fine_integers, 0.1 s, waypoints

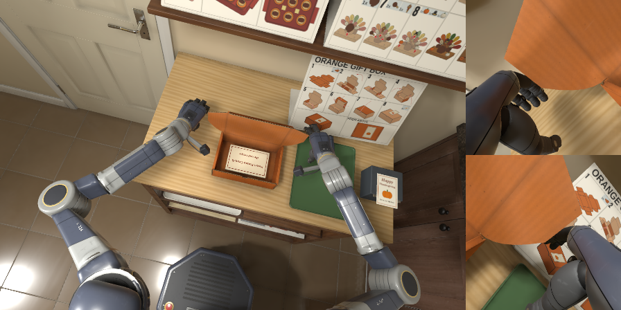R 661 -202 1000, 35 0 -94, 90 29 33, 96, tips 15 -13 123, 24 106 124, 6 106 125, -10 40 66, -21 39 60. L 652 206 1000, 35 1 -93, -91 25 -34, 53, tips 15 -13 125, 21 -81 125, 4 -81 125, -13 -81 122, -28 -84 109. Base. Camera 207 63 1876, 36 -1 -93, 23 -97 9
66061,-20235,100030,16983,22767,3012,9600,1491,-1274,12267,2372,10632,12372,632,10641,12542,-978,4044,6619,-2105,3940,5982,65209,20570,100010,-17321,22397,-3026,5296,1526,-1295,12475,2146,-8105,12517,433,-8078,12521,-1294,-8143,12177,-2771,-8357,10915,0,0,0

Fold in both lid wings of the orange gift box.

66208,-20092,100138,16995,22693,2994,9600,1495,-1283,12264,2376,10636,12369,622,10593,12532,-980,4045,6631,-2078,3943,5986,65267,20520,100042,-17355,22285,-3022,5325,1569,-1358,12484,2144,-8109,12514,408,-8023,12449,-1295,-8160,12179,-2742,-8293,10929,17,-67,-1
